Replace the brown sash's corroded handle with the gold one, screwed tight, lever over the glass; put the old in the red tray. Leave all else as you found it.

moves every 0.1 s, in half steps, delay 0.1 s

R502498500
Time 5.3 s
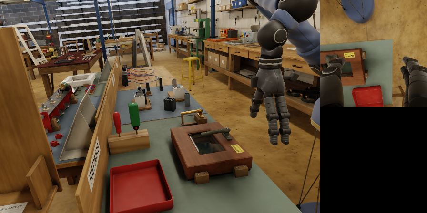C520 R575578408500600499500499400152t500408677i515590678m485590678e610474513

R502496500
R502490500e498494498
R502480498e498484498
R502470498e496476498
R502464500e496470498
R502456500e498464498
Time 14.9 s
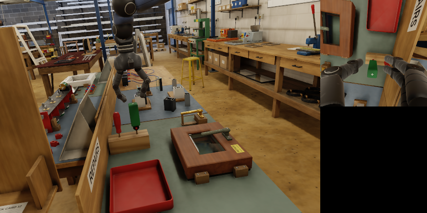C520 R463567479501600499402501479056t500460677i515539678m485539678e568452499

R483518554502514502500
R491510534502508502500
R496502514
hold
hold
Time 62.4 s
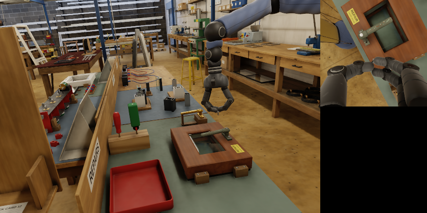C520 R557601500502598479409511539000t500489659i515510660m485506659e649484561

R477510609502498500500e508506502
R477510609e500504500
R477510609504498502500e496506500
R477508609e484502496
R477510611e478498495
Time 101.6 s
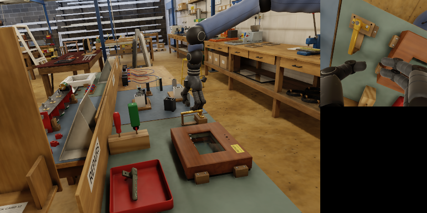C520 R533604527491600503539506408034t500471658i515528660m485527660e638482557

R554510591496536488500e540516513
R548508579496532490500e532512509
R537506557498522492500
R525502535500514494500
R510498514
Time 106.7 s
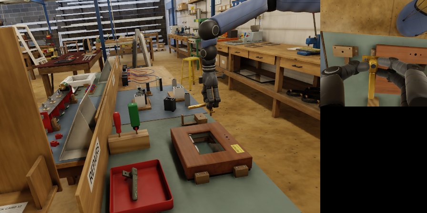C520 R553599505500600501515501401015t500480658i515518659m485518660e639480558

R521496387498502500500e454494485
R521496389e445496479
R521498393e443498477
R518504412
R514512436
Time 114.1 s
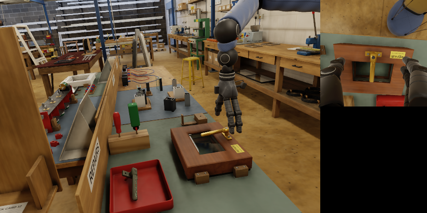C520 R560600468498600500514500401152t500409677i515589678m485590678e619478550

R458480509500520500500t500511500i500488500m500488500
R432472516500530500500t500509499i500489499m500489499
R414464520500538500500t500506500i500489500m500489500e474484485
R402458520500544500500t500506500i500488500m500489500e465478479
R399456523502546500500t500506500i500488500m500488500e461474475
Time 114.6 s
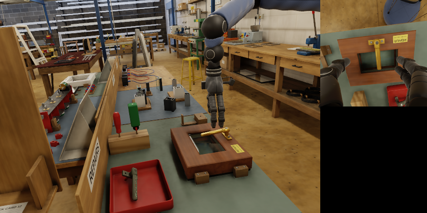C520 R543593472499600500488499401122t500425677i515569678m485570678e613473546

R399456523502546500500t500507499i500488500m500488500e455456465
R399454525502546500500t500508499i500488500m500488500e455454463
R399454523502546502500t500508500i500488500m500488500e453464461
R399458523502546502500t500509500i500488500m500488500e451458455
R397456525502546502500t500510500i500488500m500488500e447464451
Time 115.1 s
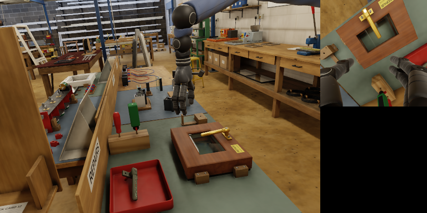C520 R514581479500600500446500416092t500437677i515550678m485551678e599461534

R397458525502546502500t500510500i500490500m500489500e447486455
R397464523502548502500t500510500i500495500m500495500e441502453
R394470521502548502500t500511500i500497500m500496500e433504444
R392478519502546500500t500512500e426490426
R394482519502544502500t500504499i500495499m500494499e424496422
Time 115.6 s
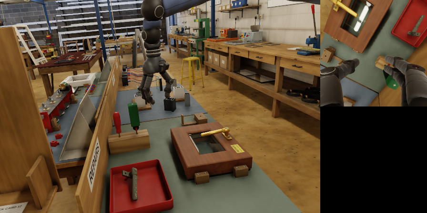C520 R481572487501600500412501452062t500455677i515540678m485539678e582457518

R402486514502542502500t500501500i500499500m500499500e430514428
R420494512502536502500t500504500i500497500m500497500
R446498507502524502500t500514498i500492499m500492499
R470500503502512502500t500501500i500501500m500501500
R490498500502506502500t500498500m500504500
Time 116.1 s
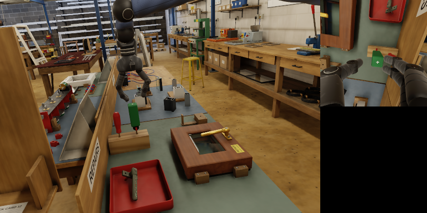C520 R462570490501600500402501478046t500465676i515533677m485533677e568461504

R500498498502502502500t500495501
hold
hold
hold
hold
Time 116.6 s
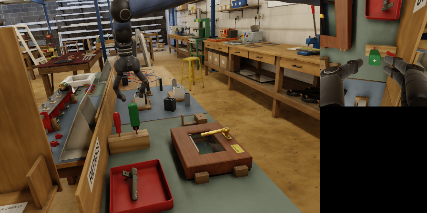C520 R461570490500600500402500479056t500460676i515538678m485538678e568461503

R500514504
R498532508
R498552508
R500562504
R502568498e488546498
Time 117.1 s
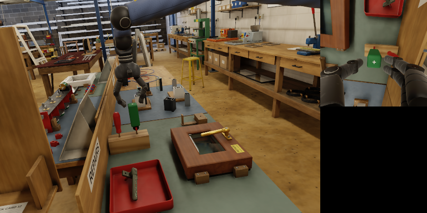C520 R460581492501600500402501479056t500460676i515538678m485538678e566468504

R502564496500500502500e488540496
R504552496
R504534496
R502514498
R502502498
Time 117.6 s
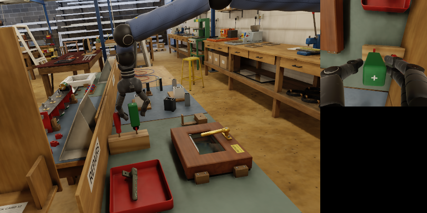C520 R460594492500600500402500479056t500460676i515538678m485538678e565475504

hold
hold
Rt500505500i500495500m500496500
hold
Rt500505500m500496500
Rt500505500i500496500m500496500
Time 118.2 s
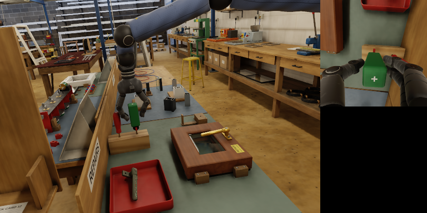C520 R460594492500600500402500479047t500464676i515534678m485535678e565475504

Rt500505500i500496500m500496500
Rt500505500i500496500m500496500
Rt500505500i500496500m500496500
Rt500499500i500501500m500496500
Rt500505498i500496499
Rt500518494i500486496m500488497
Rt500530488i500478493m500480493
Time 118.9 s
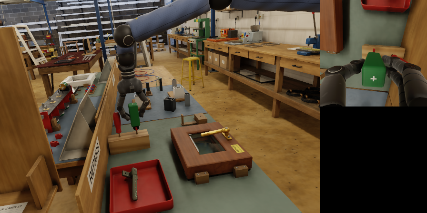C520 R460594492500600500402500479038t500469676i515530678m485530678e565475504

Rt500531487i500476492m500477492
Rt500531487i500475492m500476492
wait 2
R502476498
R502454498
R502434496
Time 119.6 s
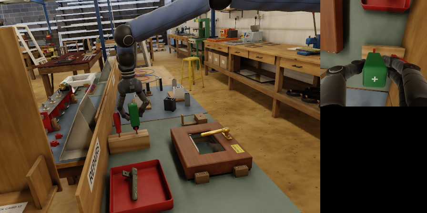C520 R460590492500600500402500479035t500472676i515530678m485529678e566472505

R504422496
R502412498e498462484
R506412498500498500500e498458484
R528418491500488500500e514456504
R558434487500476498500e537456527
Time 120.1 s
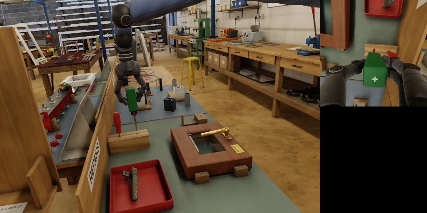C520 R461571492499600500403499477035t500472676i515530678m485530678e571459506

R588460482500462498500e555464549
R608484479498452500500e564474560
R615498477498448498500e570482562
R615500475498448498500e565486556
R613500471498448498500e563488550
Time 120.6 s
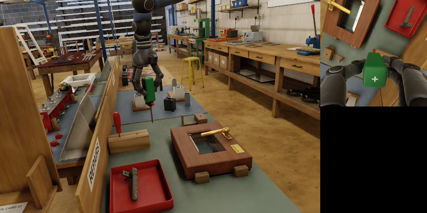C520 R487564487499600500419499441035t500472676i515530678m485529678e590450523

R613498473498448498500e565490548
R613498473498448498500e565496546
R615498475498448498500e565496542
R615500475498448498500e563498538
R613498475498448498500e563500536
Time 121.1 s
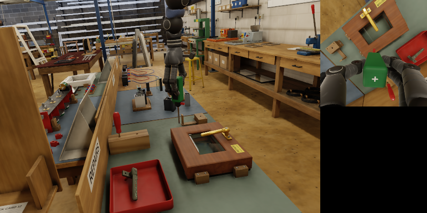C520 R518565481499600500457499410035t500472676i515530678m485529678e610447536

R613498473498448498500e561504534
R611498473500450498500e561506534
R603498475500452498500e557508531
R592500480498458498500e553510527
R566498484498470498500e538508519
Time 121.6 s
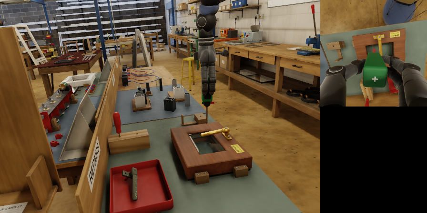C520 R547566475499600499503499400035t500472676i515530678m485529678e627448545

R542498489500480498500t500529488m500475491e522506511
R520498491
R508496494
hold
R502494498500500498500
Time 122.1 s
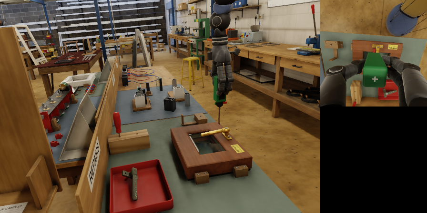C520 R555566474500600499515499401035t500472676i515530678m485529678e629448546

hold
hold
hold
R518500498498500500500
R532506497
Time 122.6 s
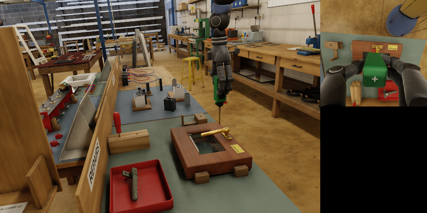C520 R557566474501600498515498401035t500472676i515530678m485529678e630448547

R532518499
R520530497
R508530496e500518508
R502520496e498512504
R502506496e504510506
